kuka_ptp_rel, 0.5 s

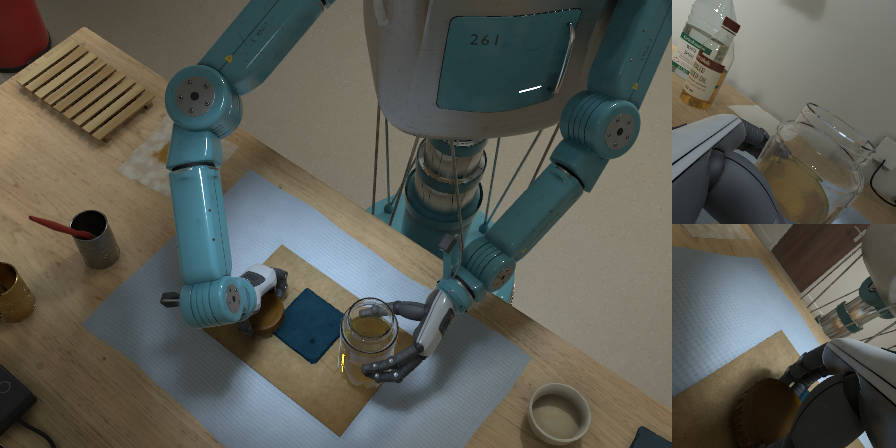R joints 51 52 -69 58 101 -91 -150, 373 -415 33, 7 7 -99, -83 56 -2, 66, tips 16 7 125, 22 88 126, 4 88 125. L joints 42 -15 -71 36 23 11 90, 474 -253 98, -7 -96 -28, -100 7 0, 78, tips 15 -2 124, 21 -95 126, 4 -95 125. Torso joints 371. Camera 957 -380 1182, -54 8 -84, 12 99 2

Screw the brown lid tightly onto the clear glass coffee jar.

R: PTP_REL {A1 9.91, A2 7.07, A3 -0.95, A4 16.67, A5 1.95, A6 -10.24, A7 8.95}
R: GRIP(51.3)
R: SET_thumb({thumb_x -1.4, thumb_y -16.2, thumb_z 3.4})
R: SET_index({index_x -0.2, index_y 9.8, index_z 0.7})
R: SET_middle({middle_x 0.5, middle_y 3.9, middle_z 0.8})
L: GRIP(63.5)
